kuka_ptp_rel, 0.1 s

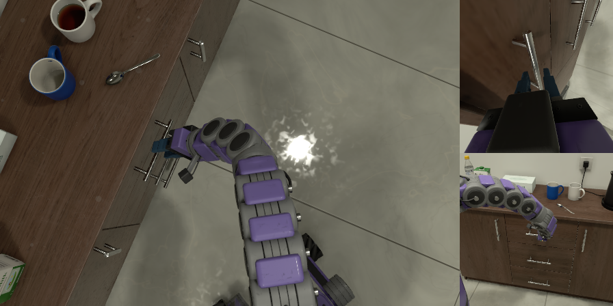R joints -7 29 18 13 59 17 -19, 710 -8 99, 41 57 -71, -65 -37 -67, 30. Torso joints 30. Base. Camera 490 -47 1592, 7 -6 -100, -61 -79 0

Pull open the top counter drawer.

PTP_REL {A1 -0.30, A2 0.36, A3 -0.28, A4 -0.28, A5 0.90, A6 0.02, A7 0.29}
